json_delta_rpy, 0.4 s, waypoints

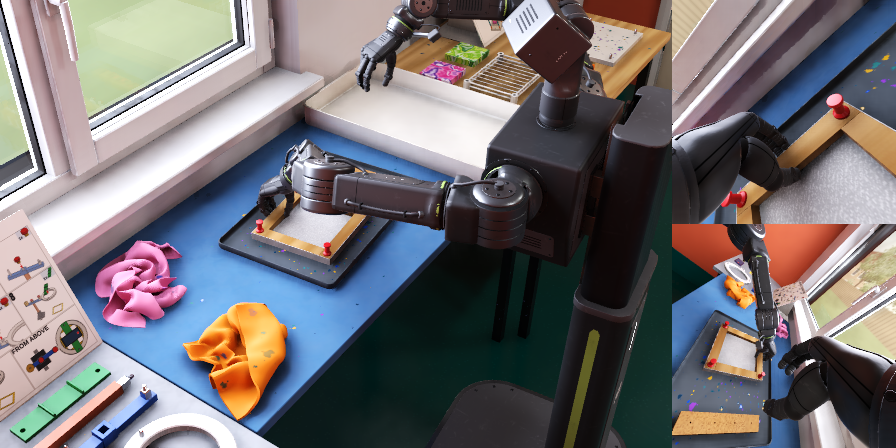R 520 -196 276, 10 11 -99, 42 90 14, 43, tips 13 12 104, 20 67 106, 5 67 105, -8 34 55, -18 33 50. L 646 33 25, 0 0 -100, -100 -1 0, 21, tips 13 -21 105, 17 -55 106, 3 -55 105, -11 -55 103, -23 -51 92. Base. Camera -282 1323 1193, 41 -68 -61, -86 -51 -1

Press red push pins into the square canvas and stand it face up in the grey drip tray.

{"right": {"position": {"x": -0.2, "y": 0.1, "z": 0.1}, "thumb": {"thumb_x": 0.0, "thumb_y": -0.1, "thumb_z": 0.0}, "index": {"index_x": 0.0, "index_y": -0.1, "index_z": 0.0}, "middle": {"middle_x": 0.0, "middle_y": -0.1, "middle_z": 0.1}, "ring": {"ring_x": -0.1, "ring_y": -0.1, "ring_z": -0.4}, "little": {"little_x": 0.3, "little_y": -0.4, "little_z": -0.6}}, "left": {"position": {"x": -2.6, "y": -1.0, "z": 38.8}, "rotation": {"roll": -8.2, "pitch": 0.3, "yaw": -0.6}, "grip": 0.08, "thumb": {"thumb_x": 2.9, "thumb_y": -30.8, "thumb_z": -12.3}, "index": {"index_x": 0.1, "index_y": 19.0, "index_z": -7.0}, "middle": {"middle_x": 0.2, "middle_y": 9.0, "middle_z": -3.0}, "ring": {"ring_x": 1.1, "ring_y": 4.9, "ring_z": -1.9}, "little": {"little_x": 0.0, "little_y": 2.0, "little_z": 0.0}}, "base": {"forward": -0.1, "left": 0.0, "turn_left": 0.0}}
